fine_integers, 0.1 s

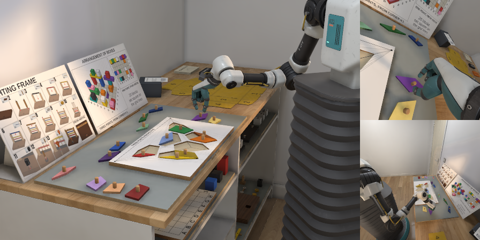R 370 -459 919, 0 0 -100, 46 -89 0, 16, tips 15 25 124, 15 69 126, 6 43 74, -10 40 66, -21 39 59. Base. Camera 1010 1347 1567, -27 -90 -34, -96 29 0
36975,-45857,91946,30476,7454,3,1585,1515,2517,12441,1540,6862,12580,587,4342,7359,-1011,4021,6598,-2128,3934,5928,0,0,0

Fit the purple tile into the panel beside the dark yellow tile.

36923,-45824,90006,30478,7468,-13,848,1515,3017,12441,1540,6262,12580,575,4340,7339,-1014,4020,6611,-2092,3939,5931,-11,0,-1
